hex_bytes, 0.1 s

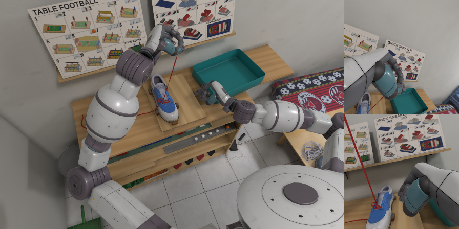R 131 862 685, -78 57 25, -1 -41 91, 0, tips 29 54 100, 26 59 154, 9 55 93. L 35 511 643, 77 49 41, 35 21 -91, 0, tips 24 -50 134, 28 -65 136, 9 -56 79. Base. Camera 1826, 0 84 54, 100 0 0

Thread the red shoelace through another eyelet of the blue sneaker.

800800800800800800FFF8008008008008008008008008008808037C5800800800FFF800800800800800800800800800800800800
